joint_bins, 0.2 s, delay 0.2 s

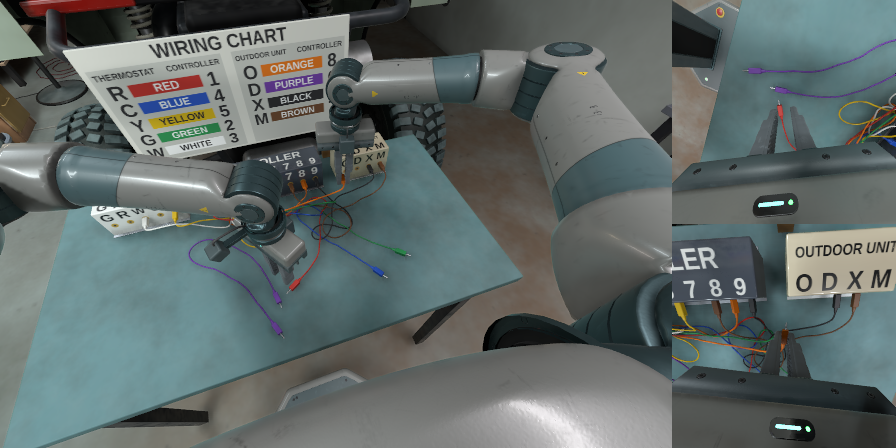R joints 85 39 -96 98 -96 81 -108, 625 -211 90, 1 0 -100, -20 -98 0, 11. L joints 84 16 -101 124 -102 83 53, 409 2 80, 0 1 -100, 84 55 0, 25. Torso joints 720. Base. Camera 125 -24 634, 55 -18 -82, -32 -95 0

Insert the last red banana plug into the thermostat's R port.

125 127 127 125 125 125 125 0 128 127 128 128 128 128 128 49 128 128 128 128
